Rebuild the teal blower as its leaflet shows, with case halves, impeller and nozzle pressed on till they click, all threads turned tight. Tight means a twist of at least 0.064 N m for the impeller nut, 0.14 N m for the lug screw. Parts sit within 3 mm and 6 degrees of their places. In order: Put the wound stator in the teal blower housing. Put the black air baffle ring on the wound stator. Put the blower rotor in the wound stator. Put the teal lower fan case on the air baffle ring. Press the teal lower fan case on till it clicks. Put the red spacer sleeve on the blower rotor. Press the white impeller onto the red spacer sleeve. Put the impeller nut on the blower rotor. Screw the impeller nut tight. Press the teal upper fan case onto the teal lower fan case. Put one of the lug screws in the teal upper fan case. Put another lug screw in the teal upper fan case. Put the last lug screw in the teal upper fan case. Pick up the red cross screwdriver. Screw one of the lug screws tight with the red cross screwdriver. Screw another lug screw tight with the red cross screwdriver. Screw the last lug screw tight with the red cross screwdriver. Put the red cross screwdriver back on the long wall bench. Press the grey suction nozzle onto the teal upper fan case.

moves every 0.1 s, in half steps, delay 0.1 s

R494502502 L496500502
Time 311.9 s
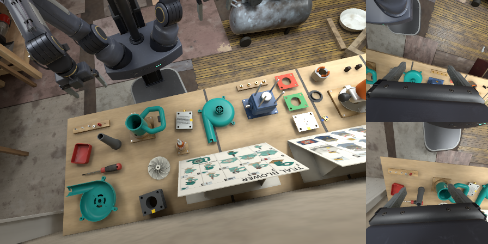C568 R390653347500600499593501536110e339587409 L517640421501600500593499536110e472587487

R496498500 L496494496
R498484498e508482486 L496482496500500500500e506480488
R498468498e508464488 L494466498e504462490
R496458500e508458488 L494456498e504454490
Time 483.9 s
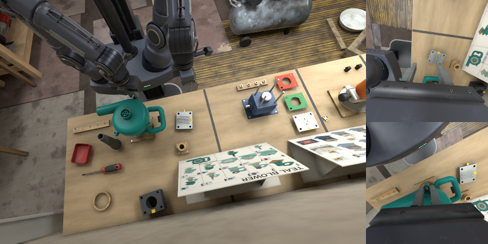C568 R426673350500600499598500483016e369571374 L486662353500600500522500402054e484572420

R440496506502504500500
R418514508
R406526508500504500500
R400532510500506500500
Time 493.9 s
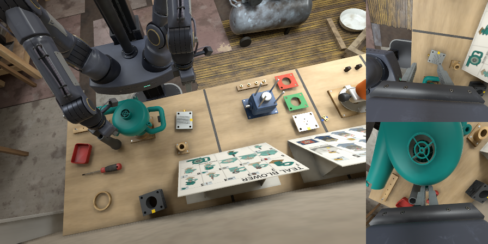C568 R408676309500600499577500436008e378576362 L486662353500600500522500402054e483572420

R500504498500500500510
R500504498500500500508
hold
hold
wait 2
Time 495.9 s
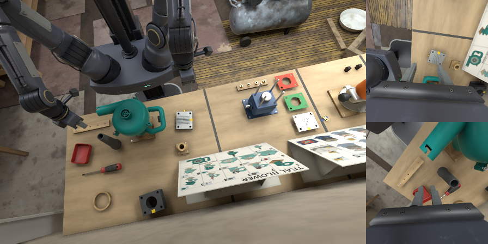C568 R369676319500600499586500449019e351571373 L486662353500600500522500402054e484572420

R414554516502488502500
R414558514500488500500
R416560514500490500500
R418562516500490502500
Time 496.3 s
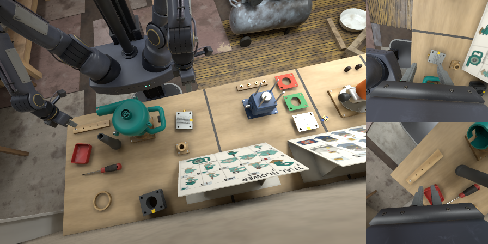C568 R350686324500600500590500457019e346572371 L486662353500600500522500402054e484572420

R428562512500490502500
R442558508500490500500
R460552504502492500500
R476542500
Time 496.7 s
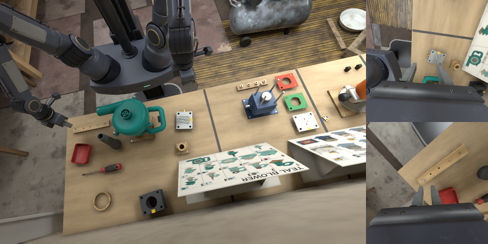C568 R335699328500600500593500464019e343576362 L486662353500600500522500402054e484572420

R488526498500498502500
hold
hold
hold
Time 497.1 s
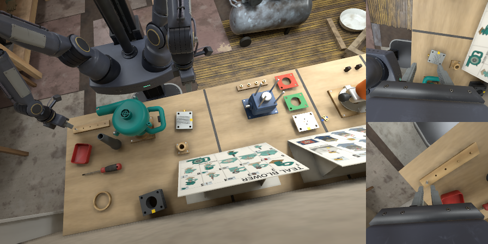C568 R333704329500600500594500466019e342578357 L486662353500600500522500402054e484572420

hold
hold
hold
R494506496
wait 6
R496520496
R496536496
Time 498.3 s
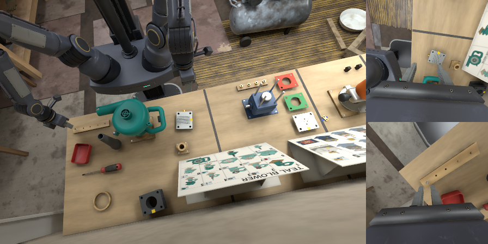C568 R333704329499600500594501466019e342578357 L486662353500600500522500402054e484572420

R496546496500498500500
R496546496
R496540496
R496530496
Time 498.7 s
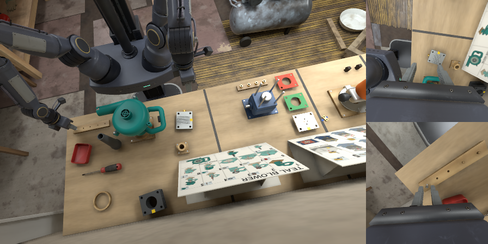C568 R333712329500600500594500467019e340583349 L486662353500600500522500402054e484572420

R496518496
hold
R496504498500500498500
R496504498500500498481
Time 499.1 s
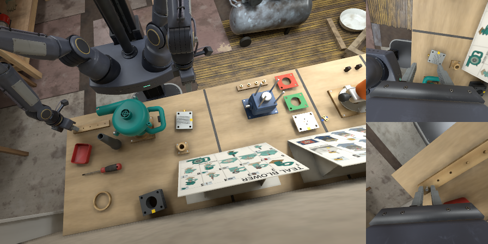C568 R333716329500600500594500467019e340585346 L486662353500600500522500402054e483572420

hold
hold
hold
hold
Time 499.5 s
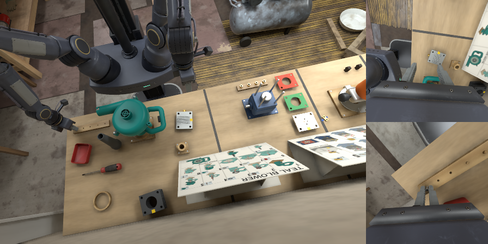C568 R333716329501600500594499467008e339585346 L486662353500600500522500402054e484572420

hold
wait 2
R496484496
R496462496
R500444496500492502500e526444588
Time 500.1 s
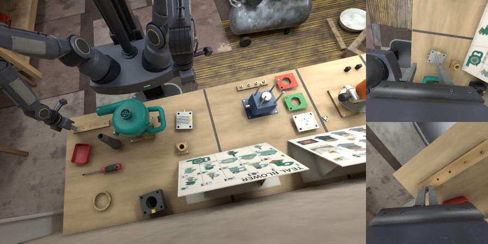C568 R333713329501600500594499467008e339584348 L486662353500600500522500402054e484572420

R504432494500482502500
R520422492500474500500
R536420490502470500500
R556426490502468500500
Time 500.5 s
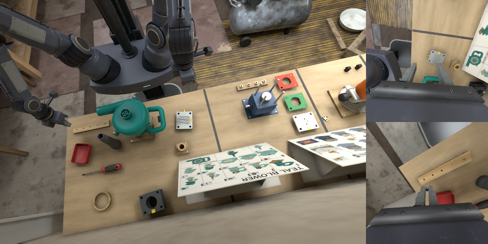C568 R337696328500600499598499481008e342575363 L486662353500600500522500402054e484572420

R570438488502468500500
R582446486502468500500
R586450486500468500500
R590450488500466500500
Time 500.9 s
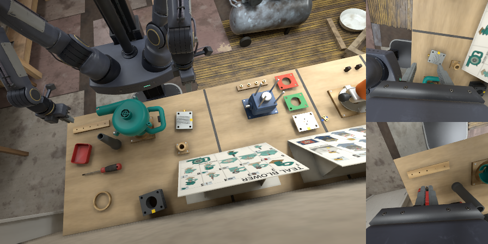C568 R353681327500600500600500505008e340572377 L486662353500600500522500402054e484572419

R588450488500468498500
R590450486502468498500
R588454486502468498500
R592456488502468498500
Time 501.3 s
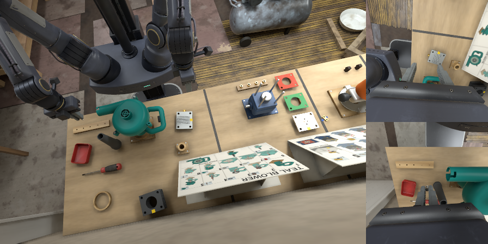C568 R373669325500600500596500530008e341571380 L486662353500600500522500402054e484572419

R594458488500468498500
R596462486500468498500
R598466486502468500500
R598474486502468500500
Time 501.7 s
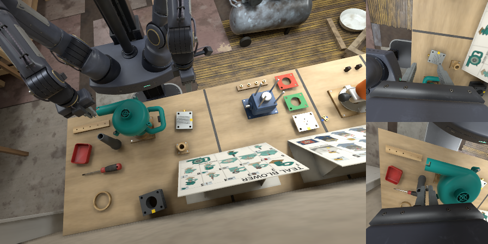C568 R394659323500600500585500552008e348570376 L486662353500600500522500402054e484572420

R600478486500468498500
R600478486500468498500e558500494
R600478488500468498500
R600482488500468500500
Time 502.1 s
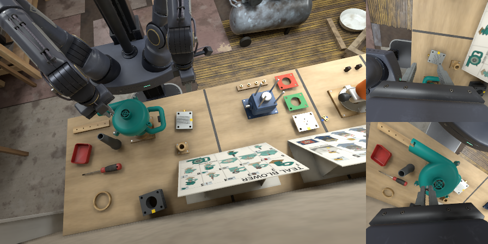C568 R415654321500600500570500571008e361571370 L486662353500600500522500402054e484572420

R600486486500468500500
R596508486500468498500
R586532488500468498500
R560556490500470500500
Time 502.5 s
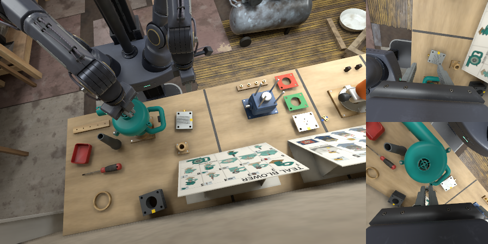C568 R437653319500600500551500586008e376575364 L486662353500600500522500402054e484572420

R534568492500476500500
R512562494500482498500
R502548496500486498500
R498528498
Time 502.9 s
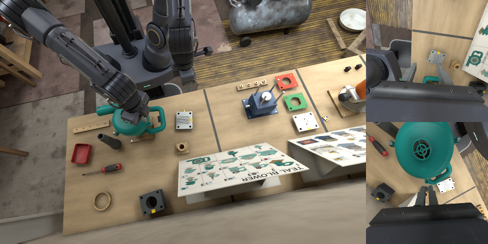C568 R444665318500600500535500593008e384580358 L486662353500600500522500402054e483572420

R498510496500498500500
hold
hold
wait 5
R498516498
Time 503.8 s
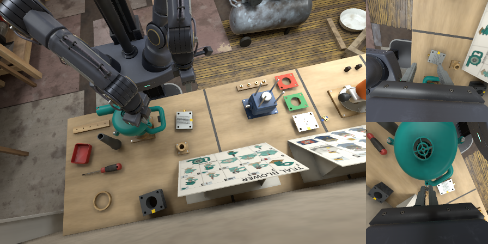C568 R444667318500600500534500594008e385580357 L486662353500600500522500402054e483572420

R498528498
R498530498
R500524496
R500522498
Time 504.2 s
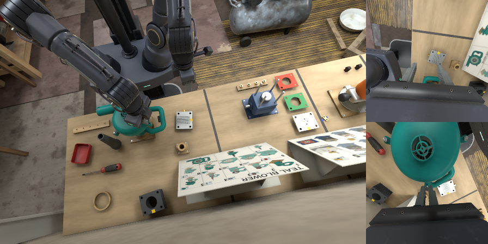C568 R444671318500600500534500594008e386581356 L486662353500600500522500402054e483572420

R498522498
R498520496
R500518496
R500512498
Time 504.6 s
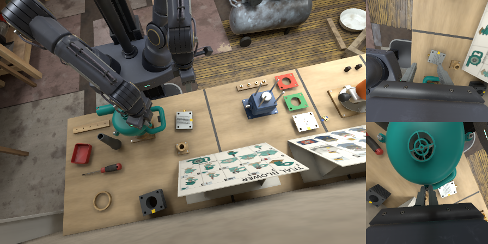C568 R444675318500600500534500594008e387582355 L486662353500600500522500402054e483572420

hold
hold
R498504498502500500510
R498504498502500500508
hold
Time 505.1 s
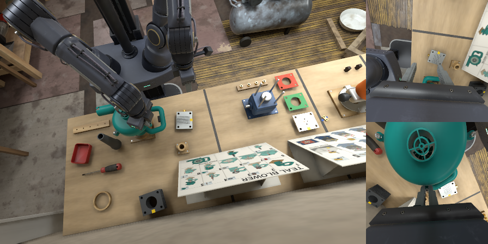C568 R444676318500600500534499594008e387582355 L486662353500600500522500402054e483572420

hold
hold
hold
hold
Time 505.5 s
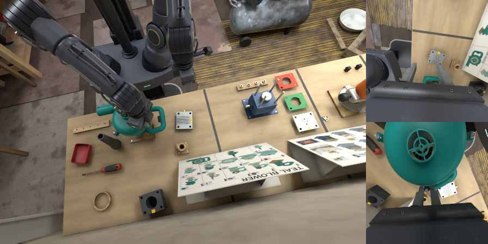C568 R444676318500600501534499594016e387582355 L486662354500600500522500402054e483572420

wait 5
R502502496
hold
hold
hold
